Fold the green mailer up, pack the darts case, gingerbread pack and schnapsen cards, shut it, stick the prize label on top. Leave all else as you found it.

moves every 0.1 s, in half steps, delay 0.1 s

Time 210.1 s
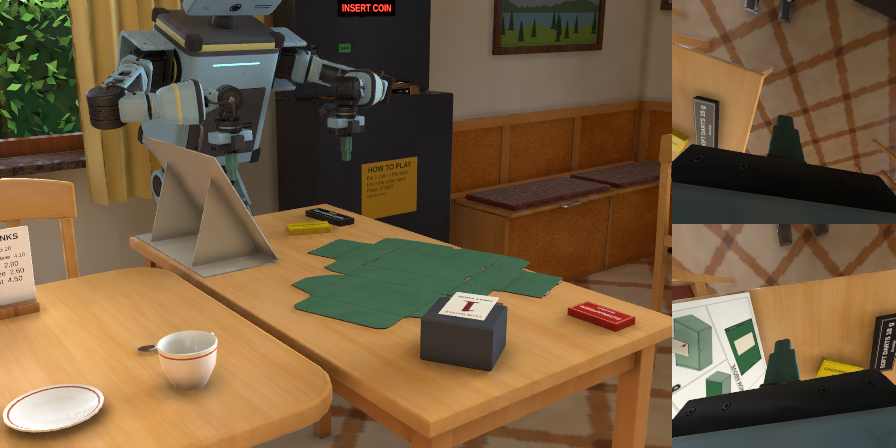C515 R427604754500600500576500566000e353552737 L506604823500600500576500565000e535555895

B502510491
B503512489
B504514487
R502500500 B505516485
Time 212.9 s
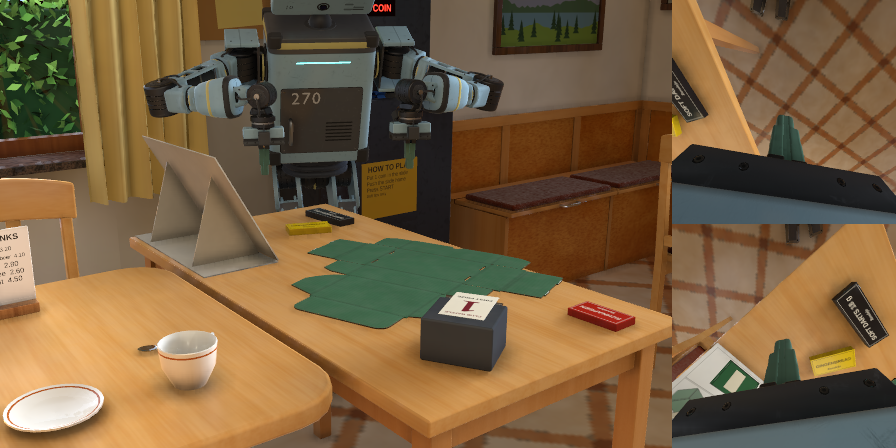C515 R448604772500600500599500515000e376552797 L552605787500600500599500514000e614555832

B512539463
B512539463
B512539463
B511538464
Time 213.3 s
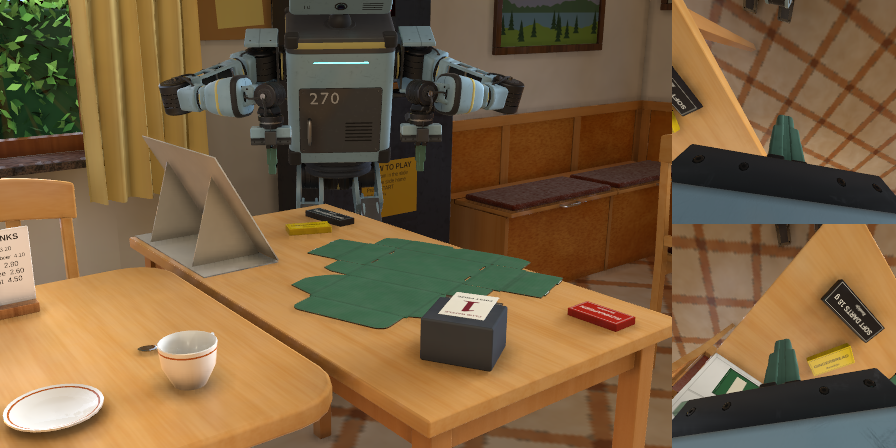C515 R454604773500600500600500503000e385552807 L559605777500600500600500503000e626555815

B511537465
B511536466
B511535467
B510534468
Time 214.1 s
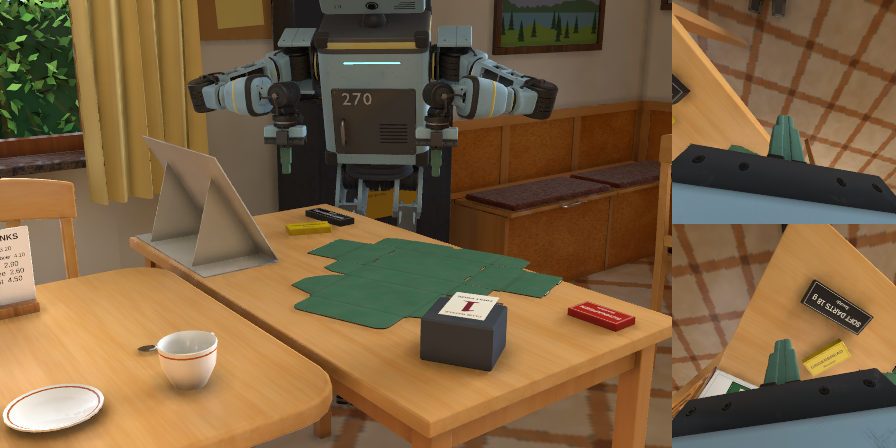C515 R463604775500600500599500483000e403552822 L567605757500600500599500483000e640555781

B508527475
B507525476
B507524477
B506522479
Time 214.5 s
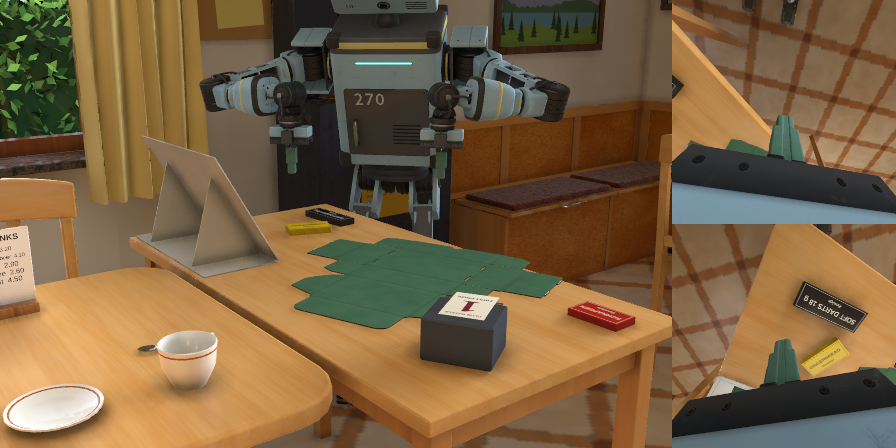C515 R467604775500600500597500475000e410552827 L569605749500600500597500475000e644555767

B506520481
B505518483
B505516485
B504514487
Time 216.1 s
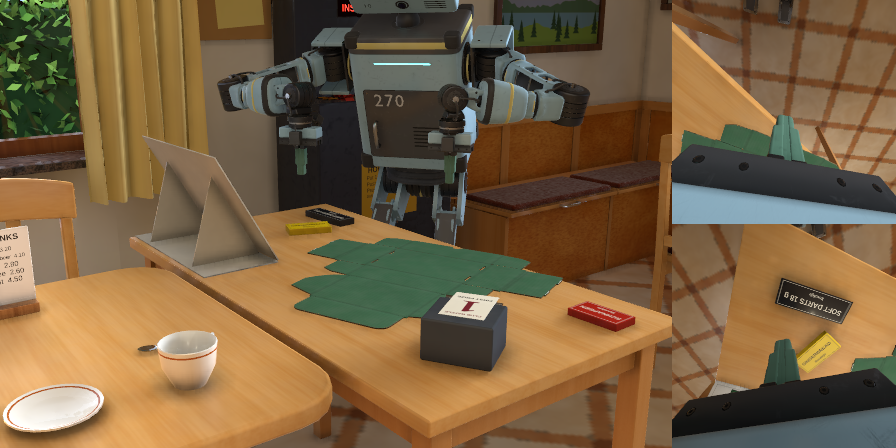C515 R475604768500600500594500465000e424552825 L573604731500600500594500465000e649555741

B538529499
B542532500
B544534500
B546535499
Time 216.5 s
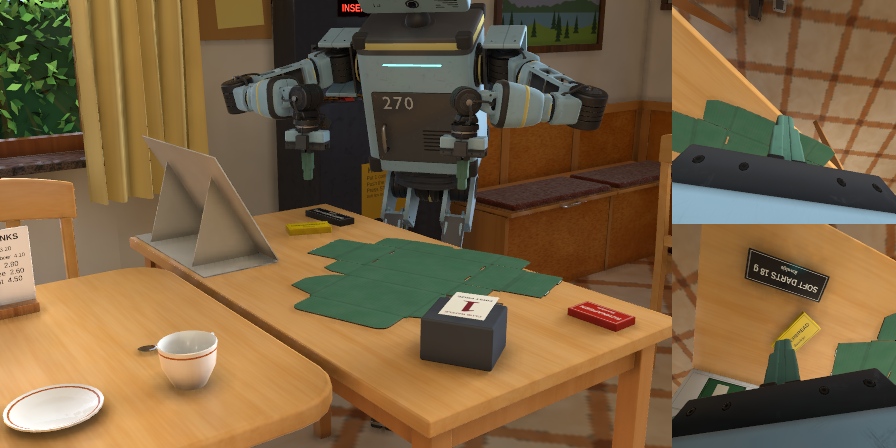C515 R481604746500600500594500465000e431552800 L580604709500600500594500465000e657555715

B548536499
B549536499
B548536499
B546535499
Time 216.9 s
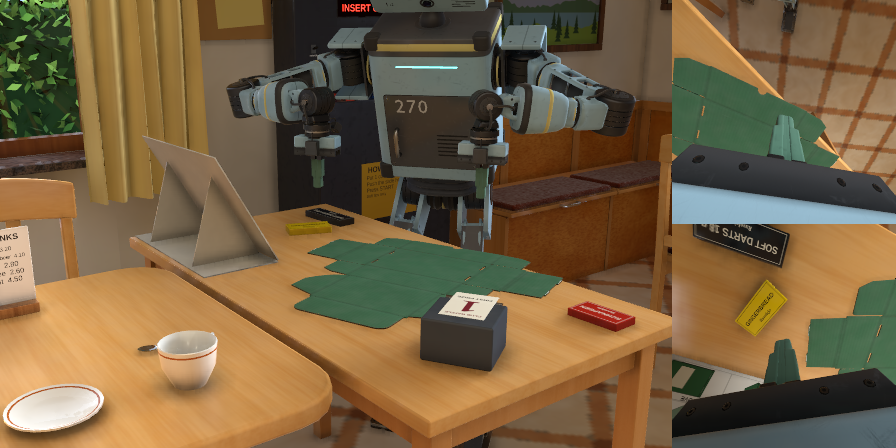C515 R487604724500600500594500465000e437552781 L586604687500600500593500465000e662555696

B543534500
B540531500
B536527500
B531523499
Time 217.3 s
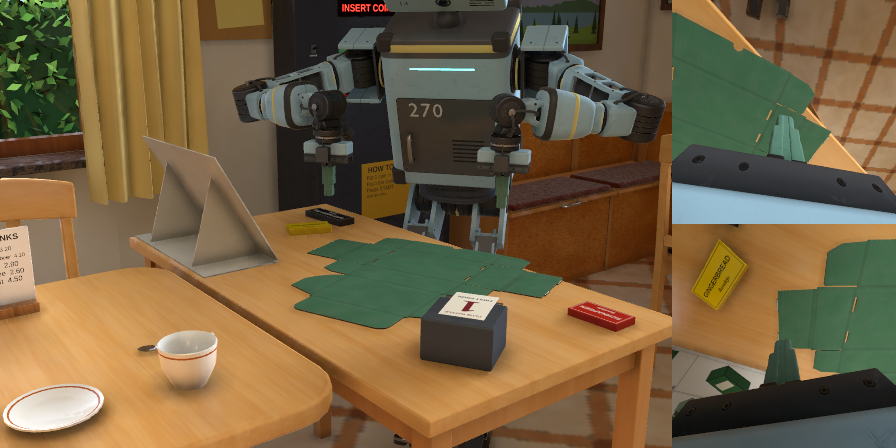C515 R494604701500600500594500465000e444552758 L593605663500600500593500464000e669555673

B525519499
B520515500
B513510500
B507505500
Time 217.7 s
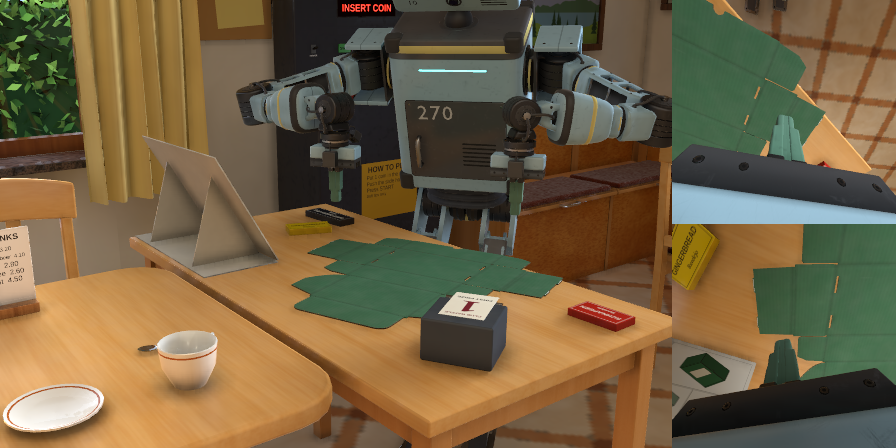C515 R498604687500600501593500464000e448552744 L596605649500600501593500464000e673555659

hold
hold
hold
hold
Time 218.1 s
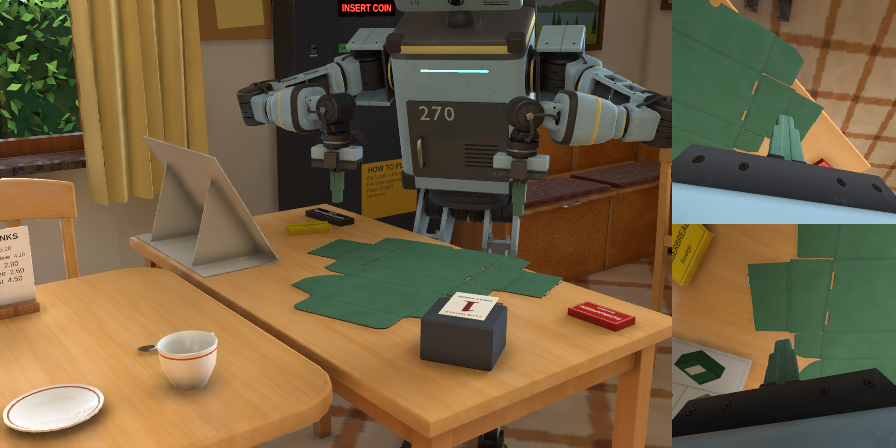C515 R498604685500600500593500464000e448552743 L597604648500600500593500464000e673555657

hold
hold
hold
R517516492500504500500 L483516496500504500500
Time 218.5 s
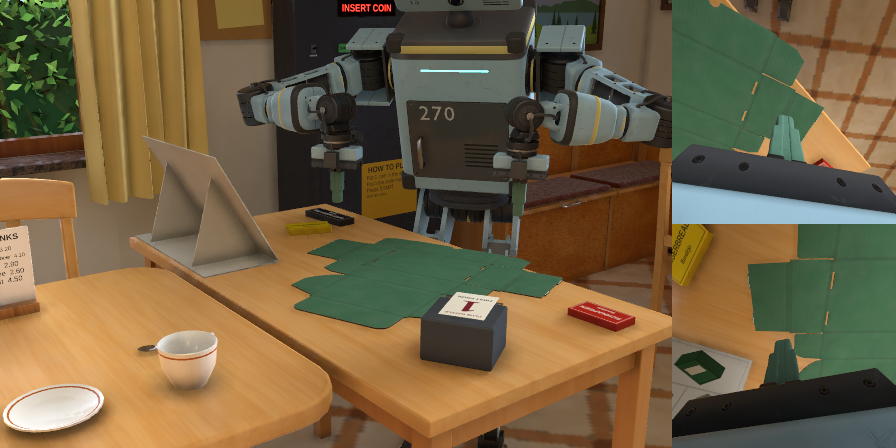C515 R499604685500600500593500464000e448552742 L597605648500600500593500464000e673555657

R535534481500510500500 L461534491500508500500
R553552471500514500500 L439552486500514500500
R565562464500516500500 L426560483500518500500
R571568462500518500500 L420568482500518500500
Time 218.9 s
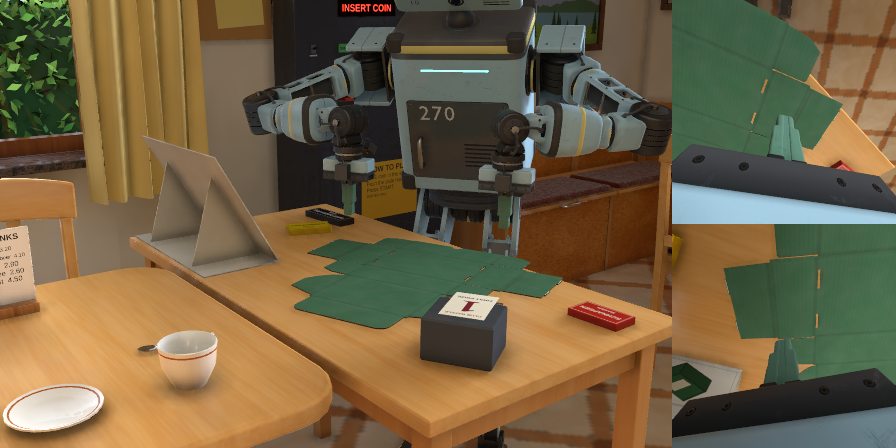C515 R509615679500600501590500456000e455559733 L585615645500600501590500455000e661561654

R571568462500518500500 L420568482498518500500
R562564468498516500500 L428564484498516500500
R550558476498512500500e542530471 L443558487498512500500
R527554485500508498500e527522485 L468554493498508500500
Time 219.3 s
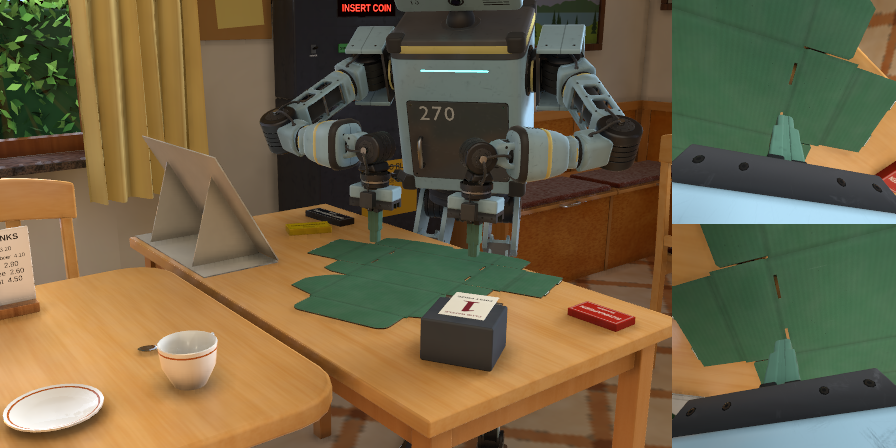C515 R523629672500600500584501445000e467568724 L570629642501600501584500445000e645567654

R509544494 L489548497
R500534500 L498536500
R500522500498500500500 L500522500
R500512500 L500512500
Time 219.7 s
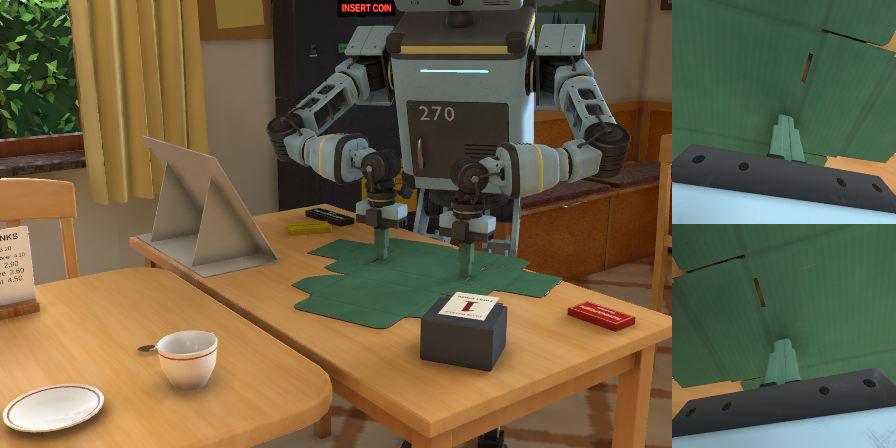C515 R524636672500600500583500444000e469571724 L568636641500600500583500444000e643570655

hold
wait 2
R498502499 L500504498
R491502488 L493504487
R484502477 L484504475e480492495
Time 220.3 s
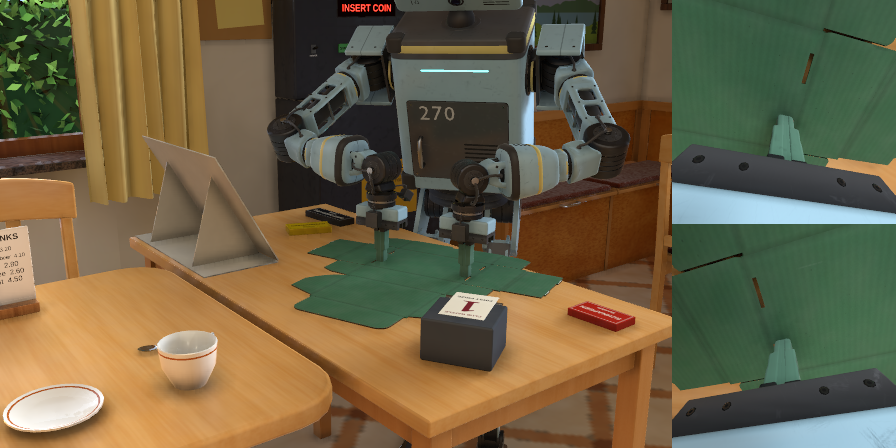C515 R524636671500600500583500444000e469571724 L568637641500600500583500444000e642570656

R478502470 L478504468
R478502470 L480504470
R487502480 L487504480
R496500493 L496502491
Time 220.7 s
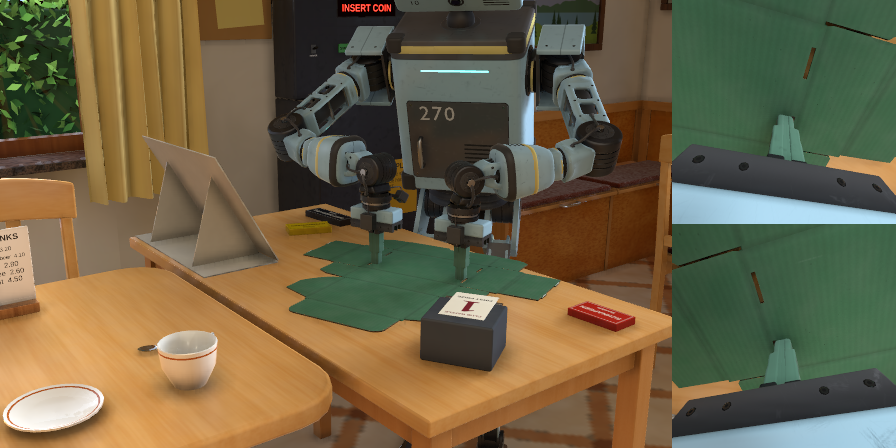C515 R520637666500600500583500444000e469571723 L565637636501600500583500444000e638569655

R500492498 L499492496
R498478499 L500478498
R491464498 L502464491
R475460500 L509460477
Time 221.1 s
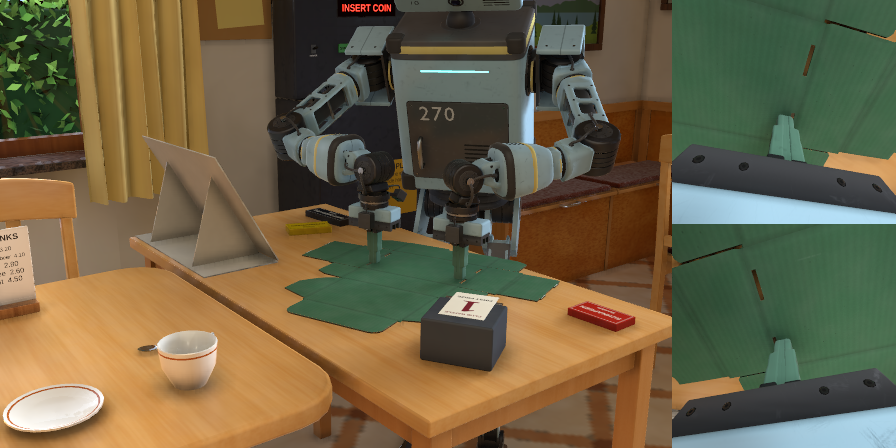C515 R519634665500600500583500444000e469570723 L564635635500600500583500444000e638568654

R440472498e468472520 L521472441
R406490496e459474533 L532488410
R389500494e458480539 L535498397
R394500495e465484535 L533500399
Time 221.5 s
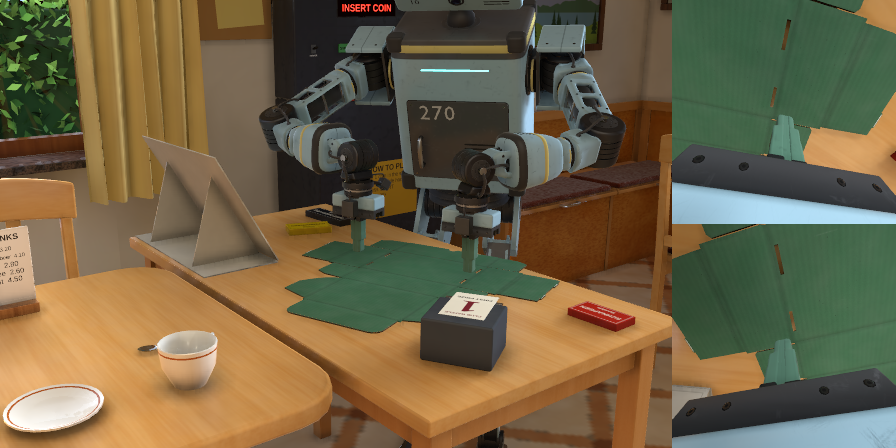C515 R504629665500600500583500444000e460564729 L569629620500600500583500444000e638563652

R412496494e474484527 L529498417
R436498497 L524498437
R465500498 L512500466
R487500499
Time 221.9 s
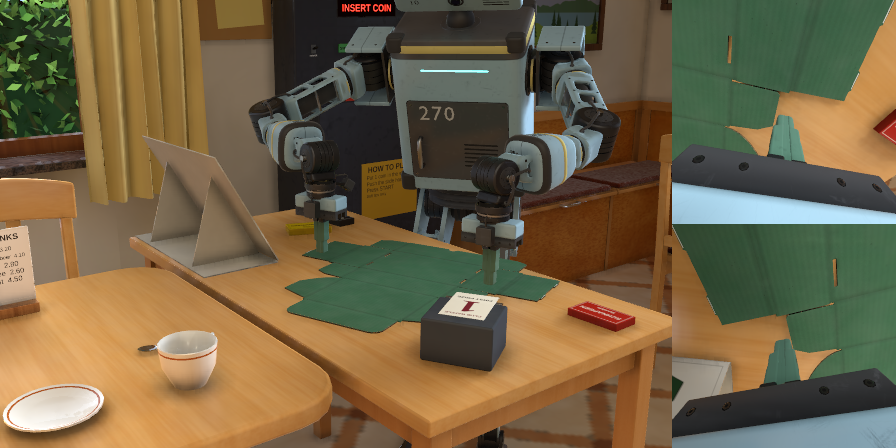C515 R487628664500600500583500444000e456561733 L575629604500600500583500444000e634560651

hold
hold
hold
hold
R503514505 L503514505
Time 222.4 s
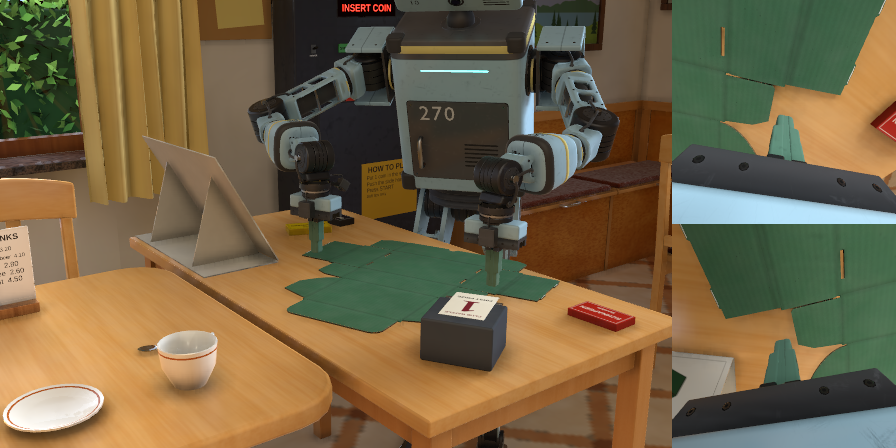C515 R486628664500600500583500444000e456561733 L575629604500600500583500444000e634560651

R507526511 L504528509
R506534509 L504536507
R502534501 L499534502
R502530500 L499530502
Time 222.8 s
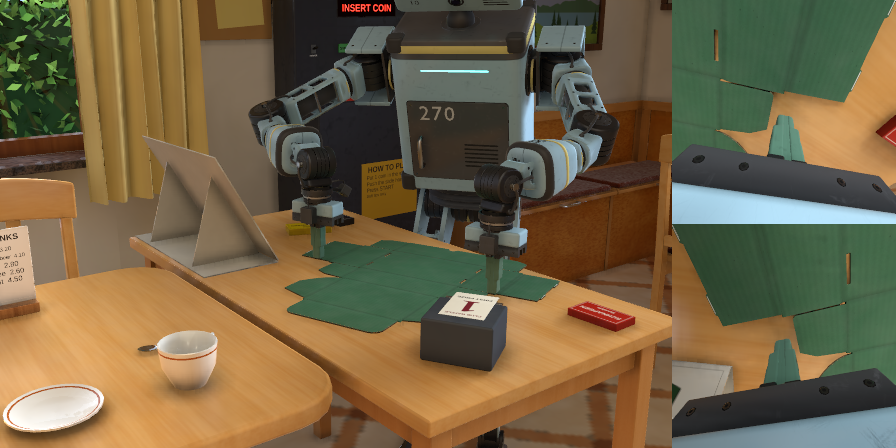C515 R487633665500600500583500444000e457564734 L576634605500600500583500444000e635563652

R501520498 L498520500
R500510500 L498508500
hold
R500504500
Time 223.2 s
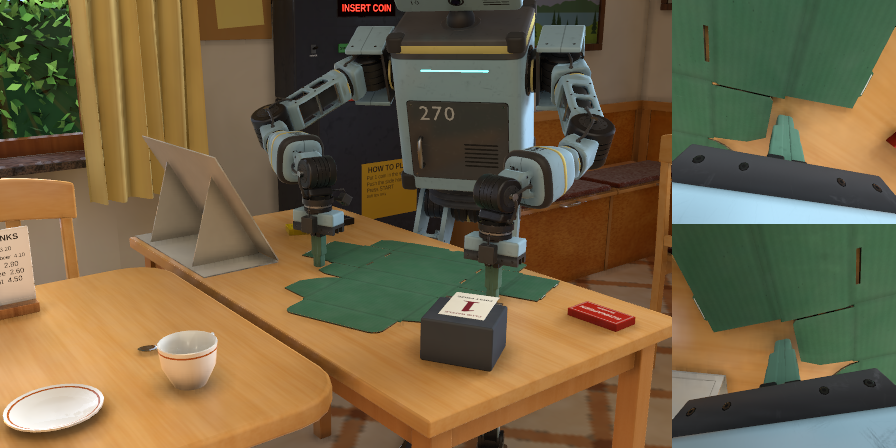C515 R488637665500600500583500444000e458566734 L576638605500600500583500444000e633565653

hold
R502504500 L496504501
R511502493 L486504510
R520502489 L475502516
R518502489 L477496516
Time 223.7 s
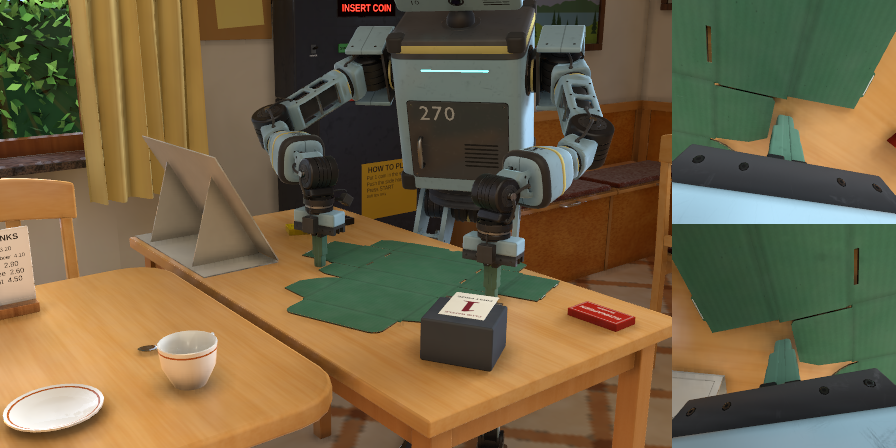C515 R489637664499600500583500444000e459566732 L574638607501600500583499444000e632565653

L489490507
L489474507
L483462508e506480492
L477454514e502476491
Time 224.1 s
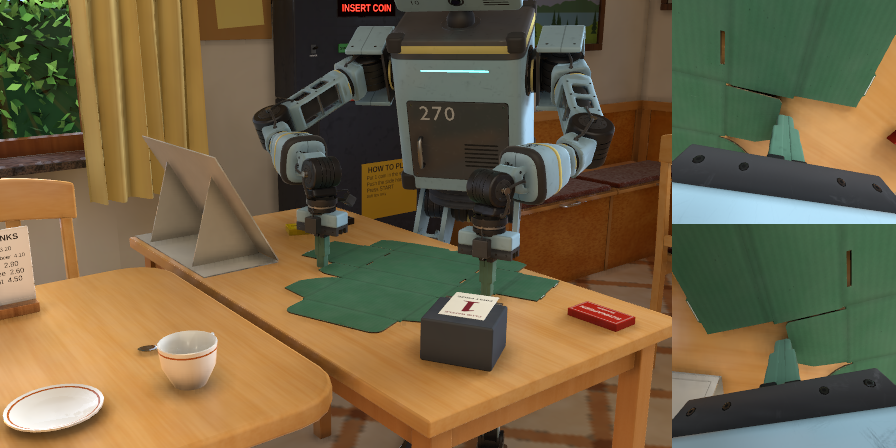C515 R489637664499600500583501444000e459566732 L573634607501600499583498444000e633564653

L470452520
L460456528
L452464532
L443476538
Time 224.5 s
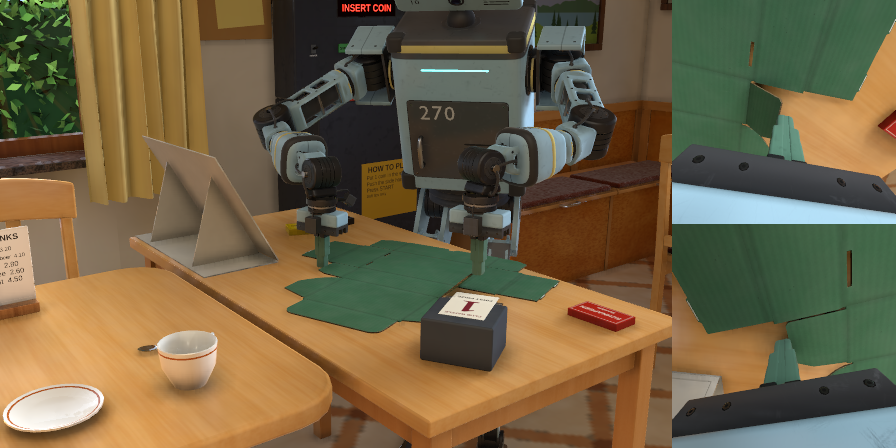C515 R489637664499600500583501444000e459566732 L568624610501600499583498445000e633559651

L442490541
L445498538
L449510535
L452526532
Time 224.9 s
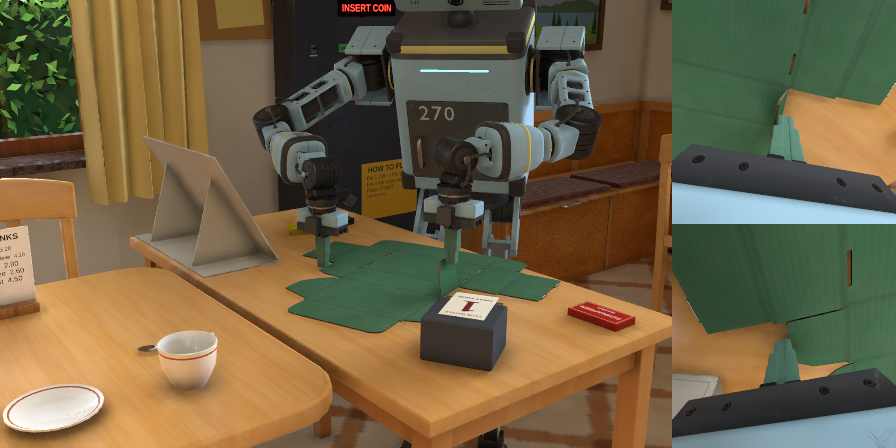C515 R490637663499600500583501444000e459566732 L556622619500600500583499444000e626559652

L455538527
L464548523
L475552516e473516515
L488542509
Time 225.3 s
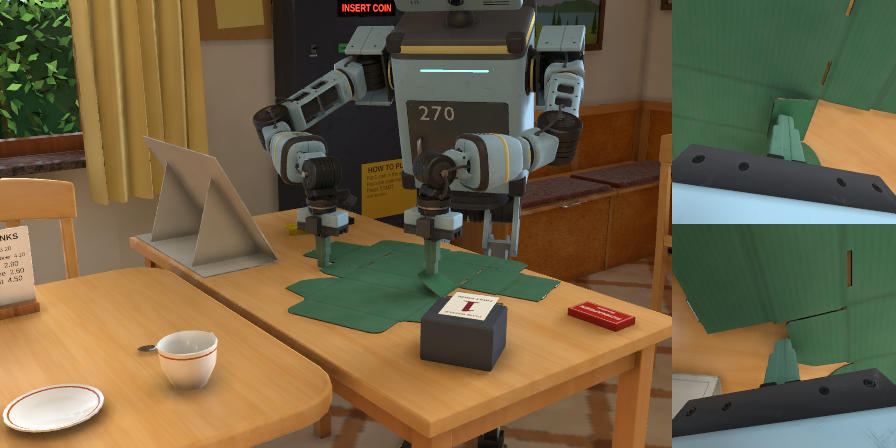C515 R490637663499600500583501444000e459566732 L547631625500600500583500444000e617563656

R505502497 L495526503
R511502493 L498512500
R516500490
R516496490
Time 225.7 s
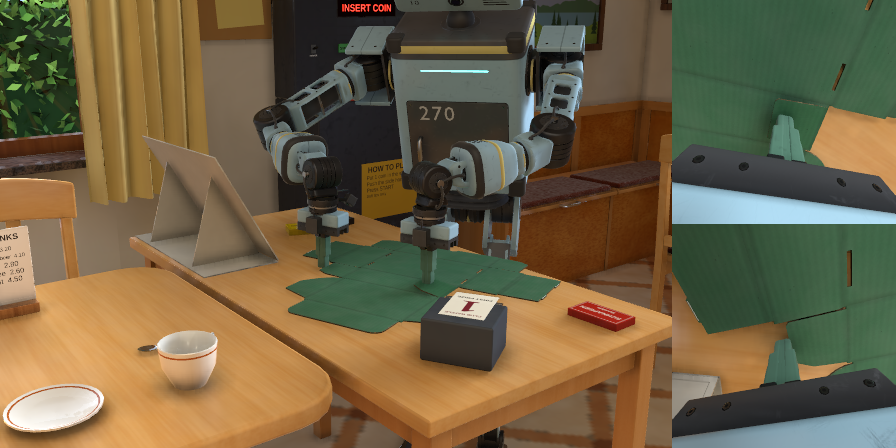C515 R490637663499600501583501444000e460566731 L546635625500600499583499444000e614565657

R516488490
R514474490
R516462490e496480493
R523454484
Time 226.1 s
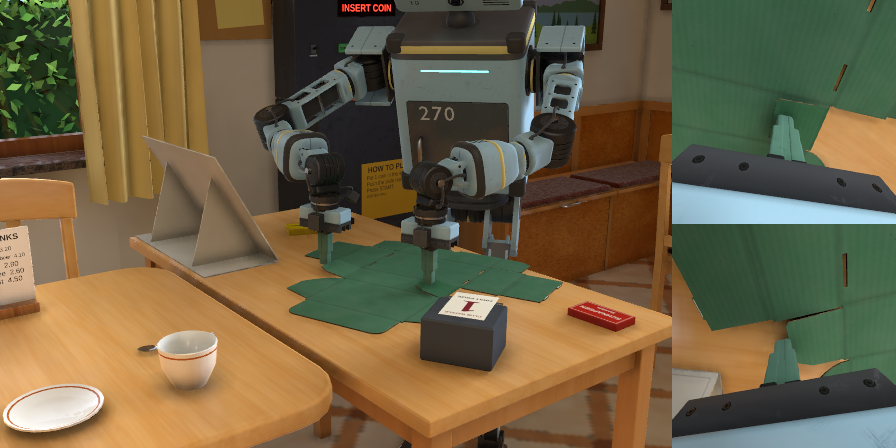C515 R491634663499600501583502444000e460566730 L546635625501600499583499444000e614565657

R530450480
R541454474
R548464470
R555478464
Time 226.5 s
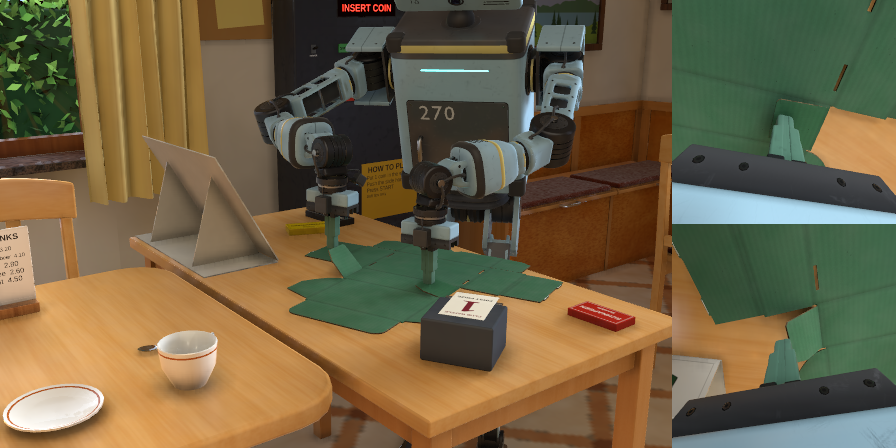C515 R498623658499600500583501444000e462561725 L546635625501600499583499444000e614565657

R557490462
R555498462500500498500
R553510465 L500504502
R548524468 L504480499
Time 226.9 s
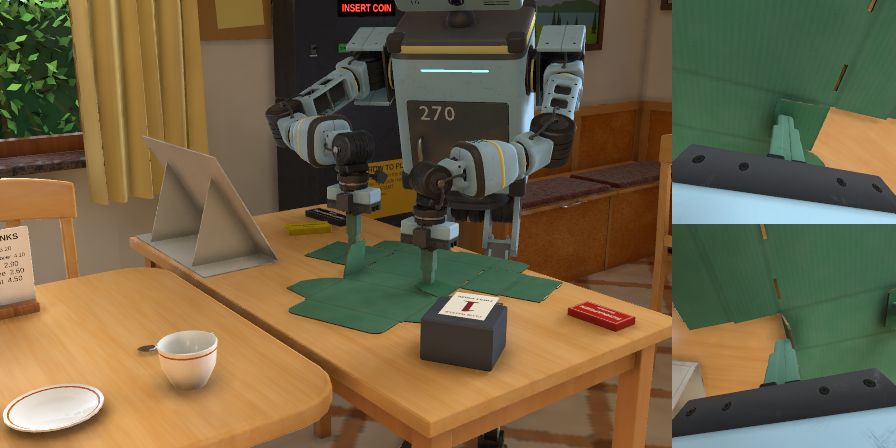C515 R508622651500600500583500444000e469561718 L546635625500600499583499444000e614565657

R542538471 L514450497
R532548478e538514478 L536422497
R525552486 L561416504
R514546490 L589440518
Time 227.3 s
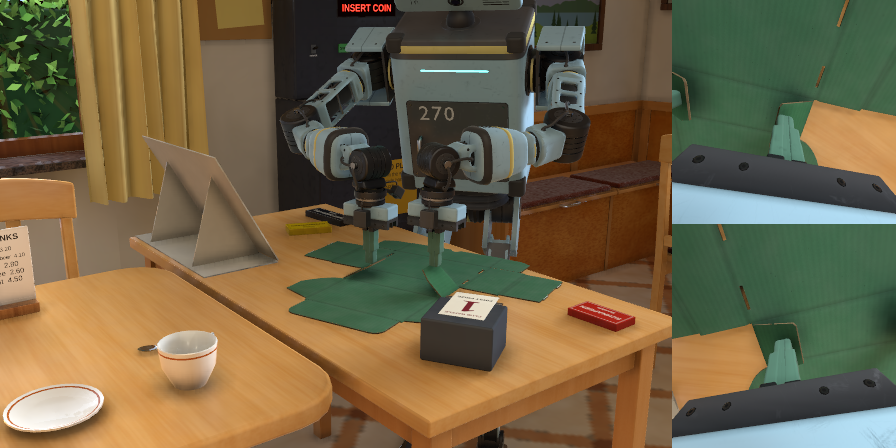C515 R517631645500600500583500444000e478564712 L551623625500600499583500444000e620561654

R505534497 L609470533
R495492503 L618494544e627500498
R487458513 L614508546
R480422527 L609524552
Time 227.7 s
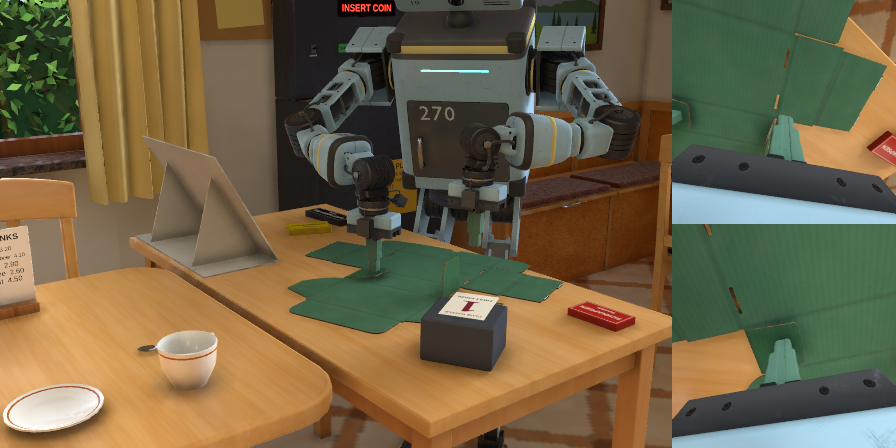C515 R517631646500600500583500444000e479565712 L577617633500600499583500444000e652560652

R478408553 L606534557
R483432584e430474550 L603540559
R489464610e429486564 L596542555
R495488623e435500571 L579536547
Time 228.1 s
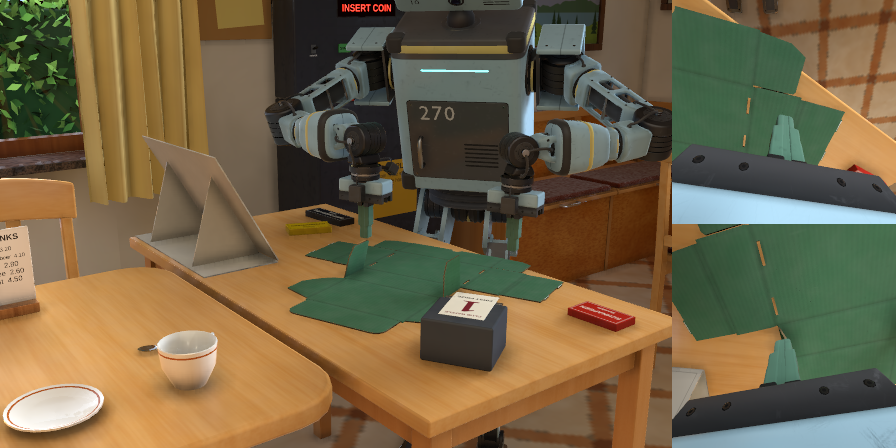C515 R514617659500600499583500444000e468561718 L596624644500600499583500444000e669562657

R500506628 L560528537
R506522626 L531516519
R511534621500500502500
R514542618
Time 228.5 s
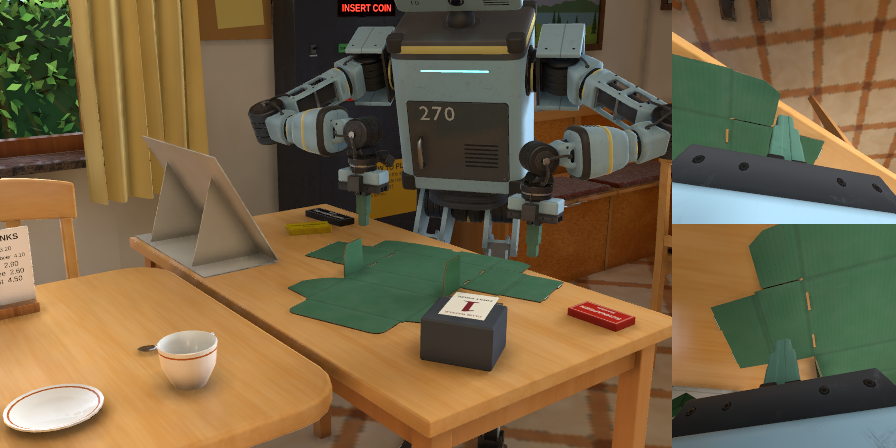C515 R514619686500600499583499444000e456562734 L607629651500600500583500444000e682562664

R517544611e481518558 L500500500
R514538591
R511528569
R506516540
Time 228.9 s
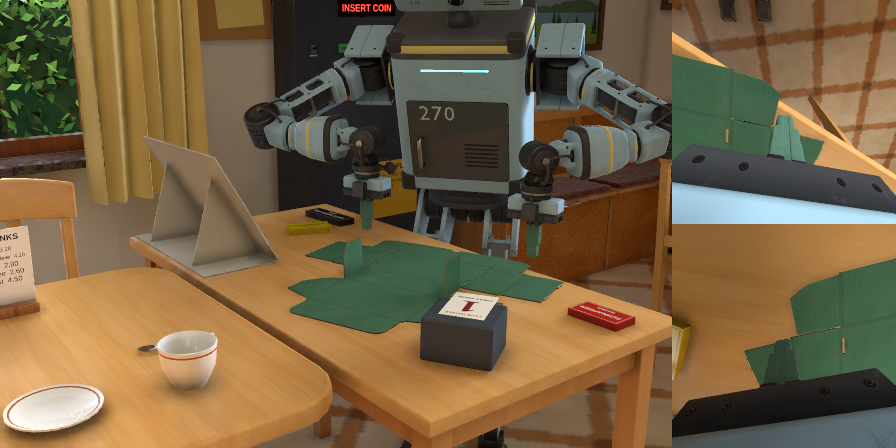C515 R517627708500600499583500444000e452567747 L607629651500600500583500444000e682562664

L500500498
hold
hold
R508514498 L503516497
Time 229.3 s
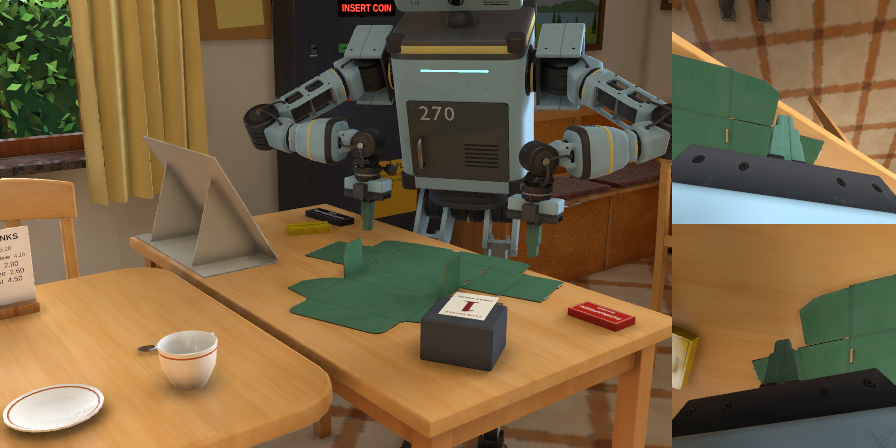C515 R518628711500600500583500444000e451568749 L607629650500600500583500444000e682562664

R512530497 L505532495
R514536497 L505536495500502500500
R511534495500502500500 L505532497
R507528496 L504526499
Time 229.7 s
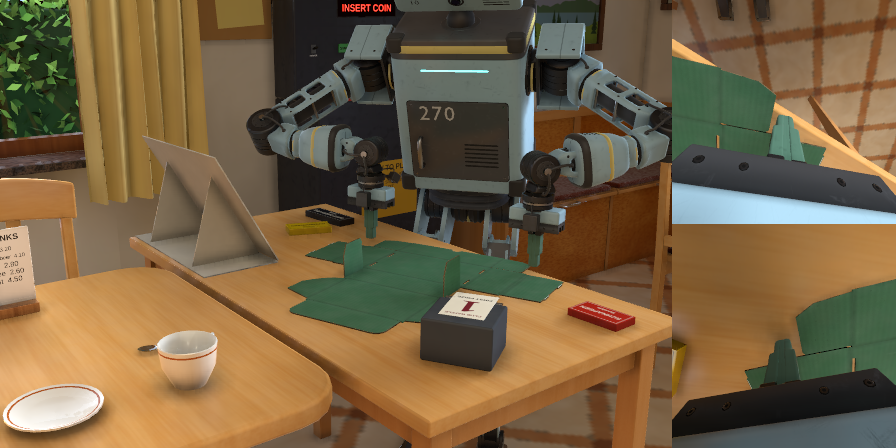C515 R520635710500600500583500444000e454572748 L608636649500600500582500443000e682564665

R503520497 L498520500
R511508493 L486510510
R520504487 L475504516
R518504488 L477498516
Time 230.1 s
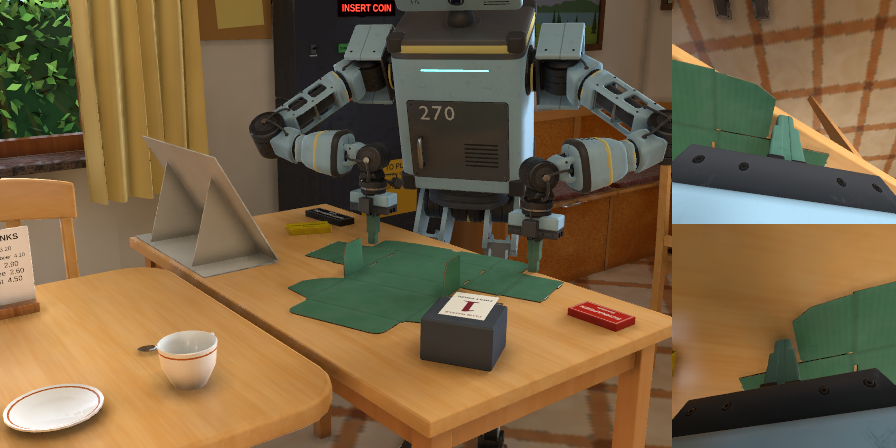C515 R521637710499600500582501443000e455573748 L607637650501600499583499444000e681565665

R510504491 L489490507e494494493
L491476506
L488464509
L480456513
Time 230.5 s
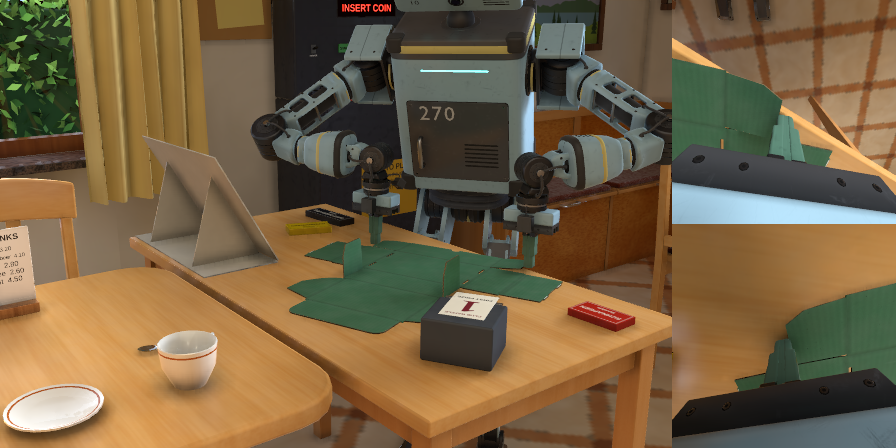C515 R522637709499600501582501443000e456574746 L605633652501600499583498444000e679564663

L472452519
L461454526
L454464532
L445478538
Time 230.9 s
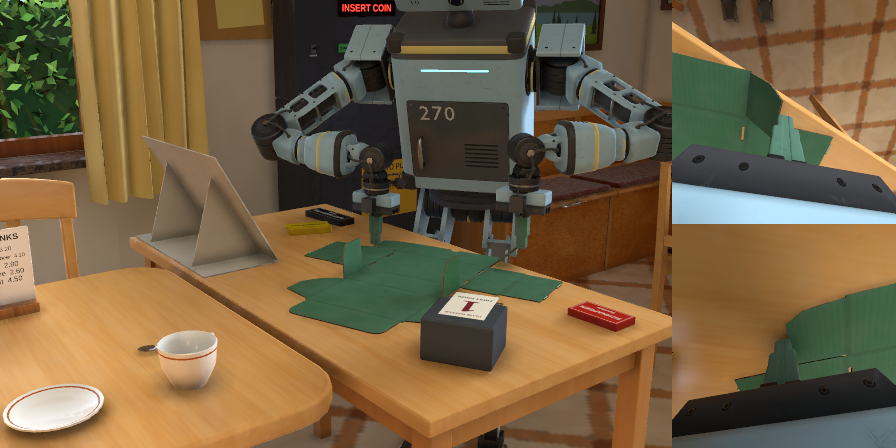C515 R522637709499600501582501443000e456574746 L600624655502600499583498444000e677562661

L444490540
L445498538e447514486
L447510535e446516488
L452526532
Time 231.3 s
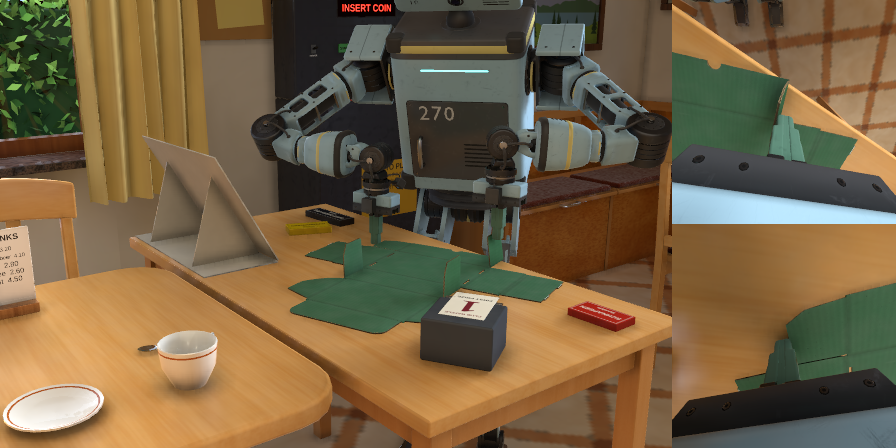C515 R523637709499600500582501443000e456574746 L587623664500600499583499444000e663566657

L458538529
L466548523
L475550516
L488540509
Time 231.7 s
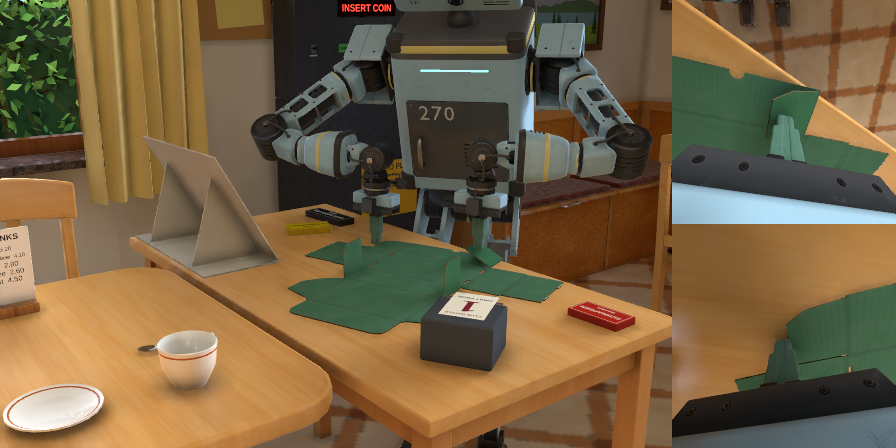C515 R523637709499600500582501443000e456574746 L580631669501600499582499443000e656571658

R505504495 L495526503
R510504491 L498514500
R516504488
R518498488
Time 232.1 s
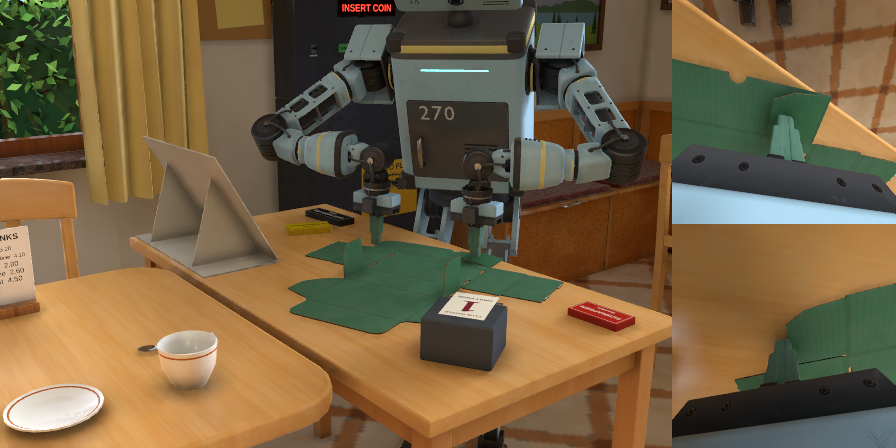C515 R523637709499600501582502443000e457574745 L579635670500600499582499443000e655574659

R518492488 L500508500502500501500
R516476488
R517462486e500484482
R522454482
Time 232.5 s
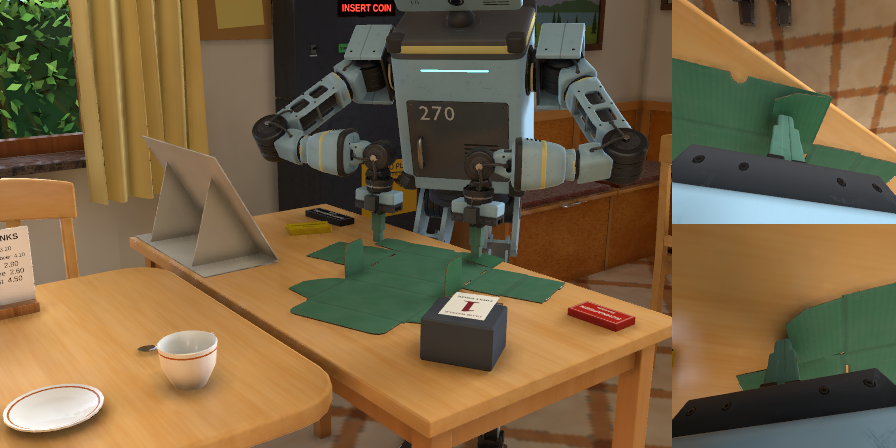C515 R524633708498600501582502443000e457573742 L579635669501600499583499444000e655574659

R530450478
R540454472
R549464465
R557478462
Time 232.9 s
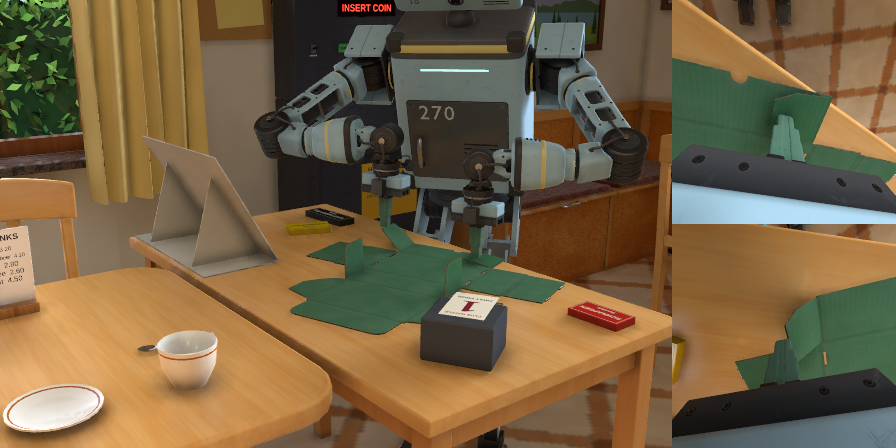C515 R529623704498600501582502443000e459571737 L579635669501600499583499444000e655574659

R557490462
R553496463
R551508463500500498500 L499504502
R547524466e543510465 L504480499
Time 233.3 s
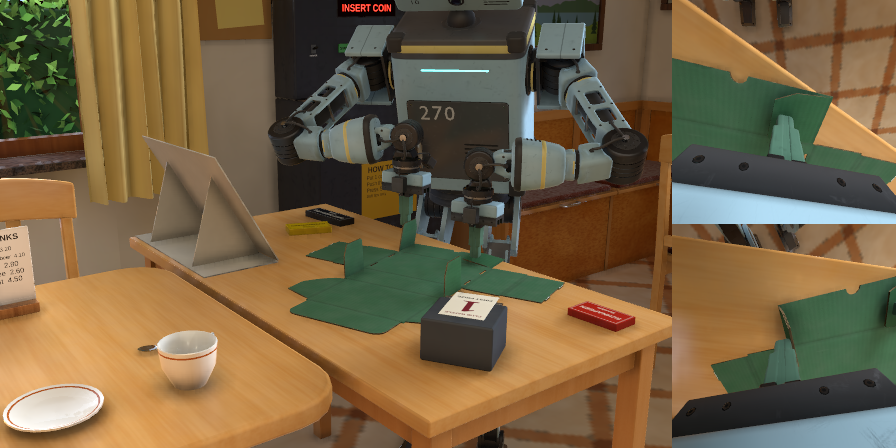C515 R541622696500600500582500443000e469574726 L579635669500600500583500444000e655574659

R542536471 L511448493
R534546477 L522414480
R525552484 L529398468e530442478
R512548491 L540408445500502500500
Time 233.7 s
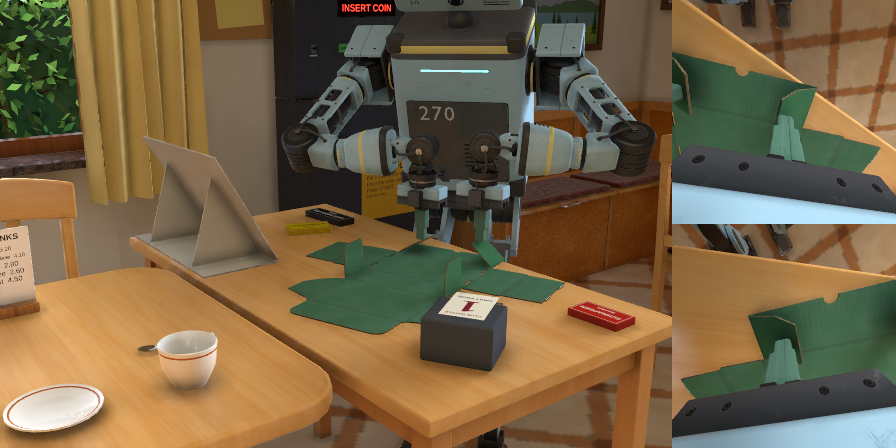C515 R550630690500600500582500443000e478577720 L582621667500600500583500444000e657570657

R505534497 L544426426498508499540
R497500505 L529448425493532498540
R492474510 L505466437489558497540
R487438513 L487480454487572497540
